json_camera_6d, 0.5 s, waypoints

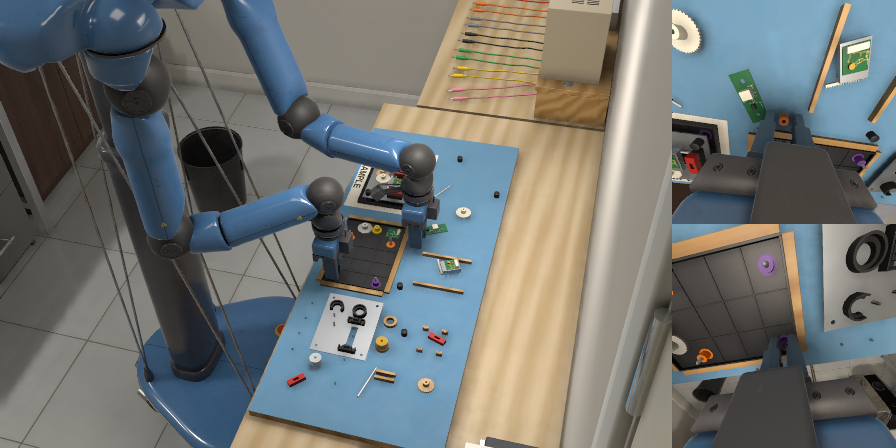R -6 101 1849, 7 71 70, -30 69 -66, 12. L 183 31 1909, 6 72 70, -30 68 -67, 26. Base. Camera 1400, -7 -71 -70
{"right": {"position": [-0.006, 0.101, 1.849], "rotation": [0.951, 0.167, -0.261, -0.302, 0.686, -0.662], "gripper": 0.012}, "left": {"position": [0.183, 0.031, 1.909], "rotation": [0.950, 0.168, -0.262, -0.304, 0.678, -0.669], "gripper": 0.026}, "base": [0.000, 0.000, 0.000]}

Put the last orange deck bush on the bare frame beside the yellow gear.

{"right": {"position": [-0.006, 0.100, 1.848], "rotation": [0.951, 0.167, -0.261, -0.302, 0.685, -0.663], "gripper": 0.027}, "left": {"position": [0.183, 0.030, 1.907], "rotation": [0.950, 0.168, -0.262, -0.304, 0.678, -0.669], "gripper": 0.008}, "base": [0.000, 0.000, 0.000]}
